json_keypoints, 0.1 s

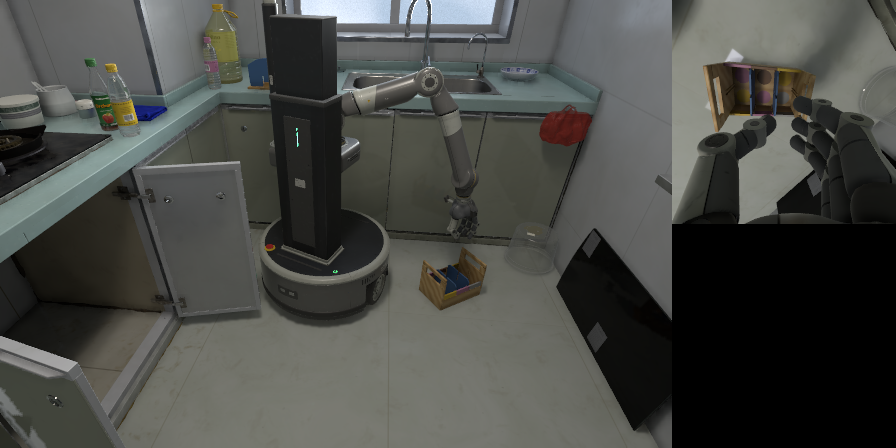R 263 -544 313, 11 -9 -99, 85 -51 14, 20, tips 0 -23 176, 30 20 178, 0 20 178, -30 20 178. Base. Camera -1214 -765 1253, 73 42 -54, 50 -87 0
{"arm": {"points": [249.1, -533.7, 432.1, 245.9, -534.3, 310.6, 279.5, -554.5, 316.2], "thumb": [0.0, -22.5, 175.8], "index": [30.3, 20.1, 177.9], "middle": [0.0, 20.3, 178.2], "ring": [-30.3, 20.4, 178.3]}, "base": [0.0, 0.0, 0.000]}

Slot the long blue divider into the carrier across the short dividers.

{"arm": {"points": [262.4, -514.4, 487.4, 258.2, -513.7, 365.9, 292.9, -532.9, 371.2], "thumb": [0.0, -22.6, 176.1], "index": [30.3, 20.0, 177.8], "middle": [0.0, 20.5, 178.2], "ring": [-30.3, 20.6, 178.3]}}
